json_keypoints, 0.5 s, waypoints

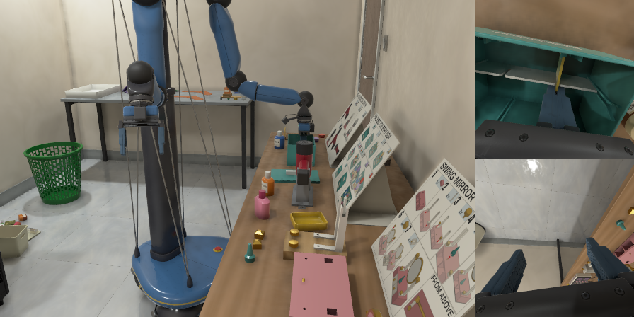R 325 -527 1011, 27 -34 -90, 76 65 -2, 94. L 435 348 807, -1 1 -100, -43 90 1, 2. Base. Camera 1126 -1280 1336, -51 80 -31, 84 54 -1
{"right": {"points": [292.7, -486.6, 1119.4, 282.0, -564.5, 1012.4, 368.2, -489.9, 1010.2]}, "left": {"points": [435.9, 347.2, 926.8, 430.6, 357.7, 806.9, 439.9, 338.0, 806.7]}, "base": [0.0, 0.0, 0.000]}

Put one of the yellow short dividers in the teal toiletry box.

{"right": {"points": [293.0, -486.4, 1119.6, 282.3, -564.3, 1012.6, 368.6, -489.8, 1010.4]}, "left": {"points": [435.8, 347.1, 925.5, 428.1, 363.1, 805.6, 442.5, 332.6, 805.4]}}
